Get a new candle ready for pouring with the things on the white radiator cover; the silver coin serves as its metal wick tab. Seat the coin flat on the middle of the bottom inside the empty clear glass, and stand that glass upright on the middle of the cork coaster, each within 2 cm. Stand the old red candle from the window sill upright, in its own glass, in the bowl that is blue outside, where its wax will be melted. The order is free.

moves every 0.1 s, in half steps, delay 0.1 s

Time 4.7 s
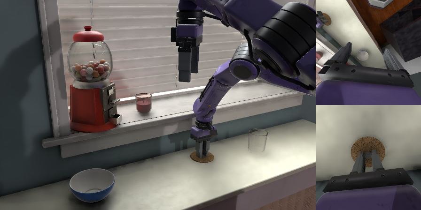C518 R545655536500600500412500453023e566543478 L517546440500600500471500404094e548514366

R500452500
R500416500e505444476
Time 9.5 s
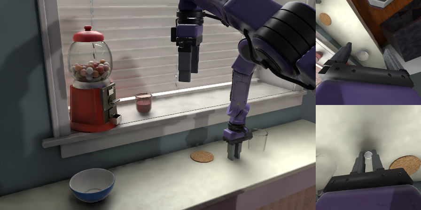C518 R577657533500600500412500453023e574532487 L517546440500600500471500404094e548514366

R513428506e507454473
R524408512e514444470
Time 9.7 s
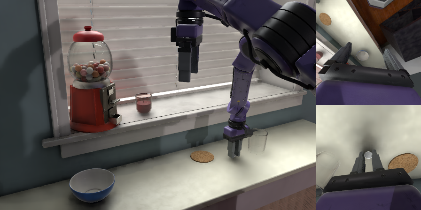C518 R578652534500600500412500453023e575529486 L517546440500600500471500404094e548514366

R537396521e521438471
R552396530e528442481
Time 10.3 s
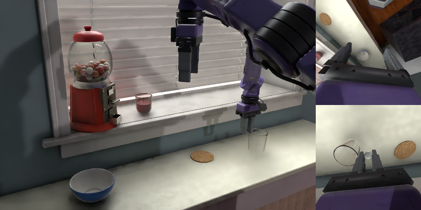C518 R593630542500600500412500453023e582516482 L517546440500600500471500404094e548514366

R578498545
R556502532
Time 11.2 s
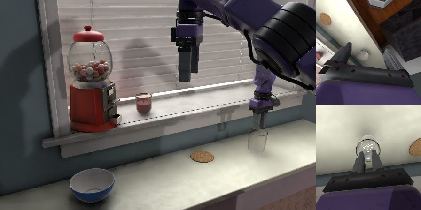C518 R606629550500600500412500453023e590516492 L517546440500600500471500404094e548514366

R500558500
R500572500
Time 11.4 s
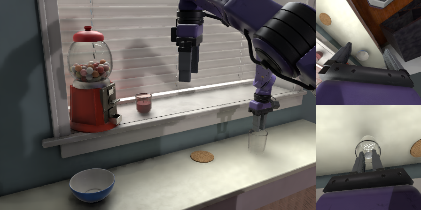C518 R606633550500600500412500453023e590517493 L518546440500600500471500404094e548514366

R500582500
R500582500
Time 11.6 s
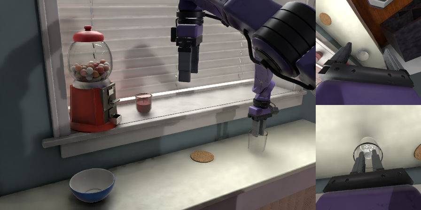C518 R606639550500600500412500453023e589521496 L517546440500600500471500404094e548514366

R501570498
R501554498
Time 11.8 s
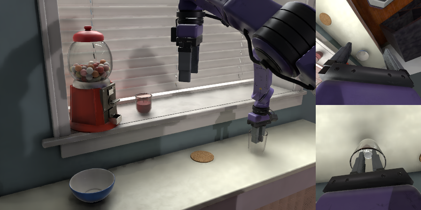C518 R606647550500600499412500453023e590526499 L517546440500600500471500404094e548514366

R501536498
R500524500e497520508
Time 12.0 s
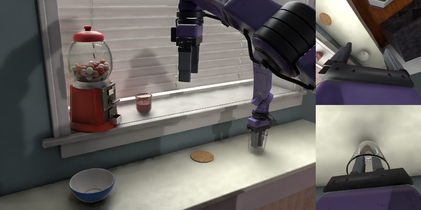C518 R607651550500600500412500453023e591529502 L517546440500600500471500404094e548514366

hold
hold
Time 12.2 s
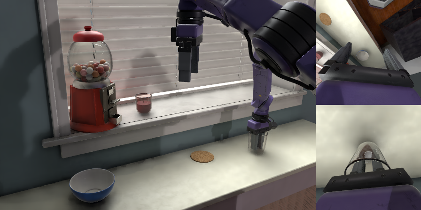C518 R607654550500600500412500453023e591531503 L517546440500600500471500404094e548514366

hold
hold
R500500500500500500510
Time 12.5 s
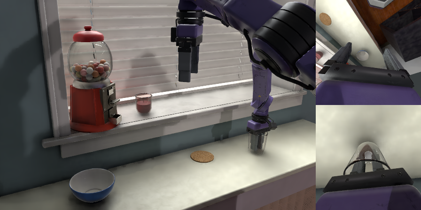C518 R606654550500600500412500453023e590531503 L517546440500600500471500404094e548514366

R500500500500500500503
R500498500
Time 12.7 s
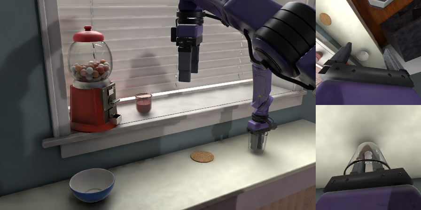C518 R607654550500600500412500453031e590531503 L517546440500600500471500404094e548514366

R500484500
R500466500
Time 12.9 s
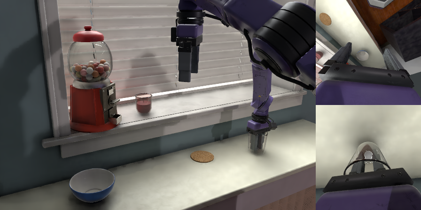C518 R607654550500600500412500453026e590531503 L517546440500600500471500404094e548514366

R501440498
R500420497
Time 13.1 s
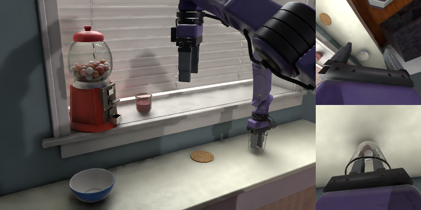C518 R607651550500600500412500453026e590530502 L517546440500600500471500404094e548514366

R500408500
R500410500e493450458
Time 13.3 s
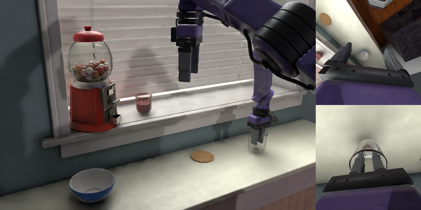C518 R607645550500600500412500453026e590525499 L517546440500600500471500404094e548514366

R500428500
R500450500
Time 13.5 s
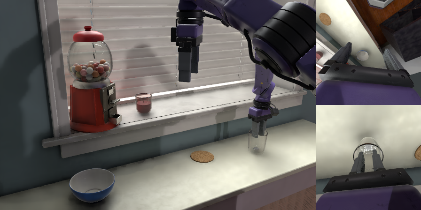C518 R607637550500600500412500453026e590520495 L517546440500600500471500404094e548514366

R500474500
R500488500500500500540
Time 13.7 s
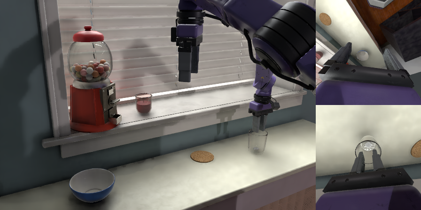C518 R606631550500600500412500453026e589518493 L517546440500600500471500404094e548514366

R500496500500500500540
R500500500500500500540
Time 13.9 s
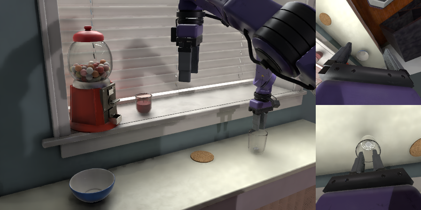C518 R606630550500600500412500453038e589517492 L517546440500600500471500404094e548514366

R500500500500500500528
hold
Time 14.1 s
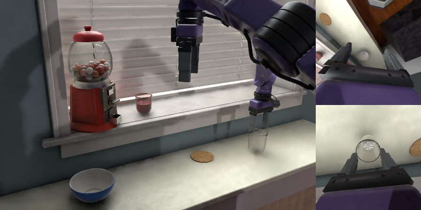C518 R606630550500600500412500453068e589517492 L517546440500600500471500404094e548514366

hold
hold
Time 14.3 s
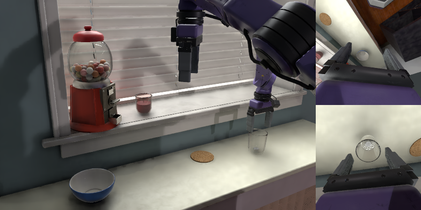C518 R606630550500600500412500453094e589517492 L517546440500600500471500404094e548514366

hold
R500516500
R500534500
R501552498
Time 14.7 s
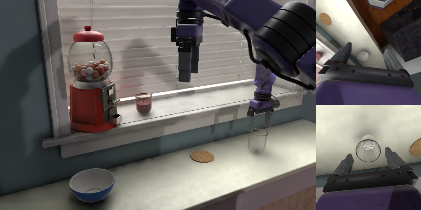C518 R606631550500600500412500453094e589517492 L517546440500600500471500404094e548514366

R500556500
R501548498
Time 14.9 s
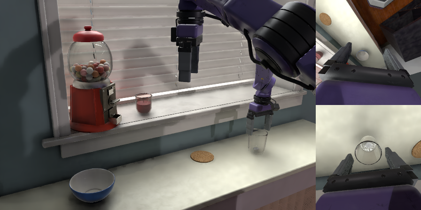C518 R606635550500600500412500453094e590519494 L517546440500600500471500404094e548514366

R500532500
hold
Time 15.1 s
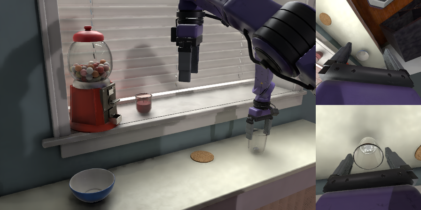C518 R607640550500600500412500453094e590522497 L517546440500600500471500404094e548514366

R500506500
hold
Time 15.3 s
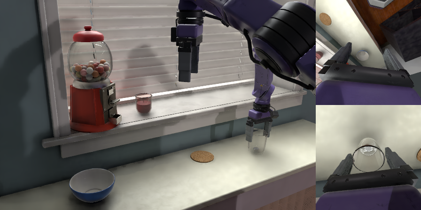C518 R607642550500600500412500453094e590523498 L517546440500600500471500404094e548514366

R500500500500500500479
hold
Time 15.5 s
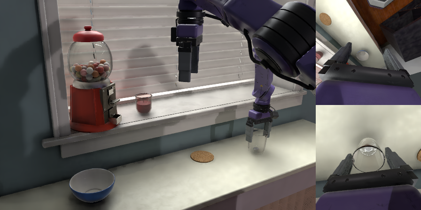C518 R607642550500600500412500453094e590523498 L517546440500600500471500404094e548514366

hold
hold
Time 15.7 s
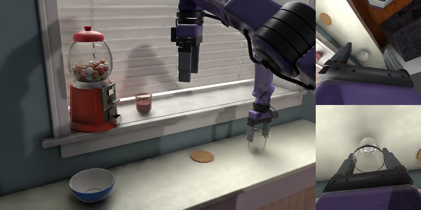C518 R607642550500600500412500453080e590523498 L517546440500600500471500404094e548514366

hold
R500498500500500500493
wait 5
R500496497
hold
hold
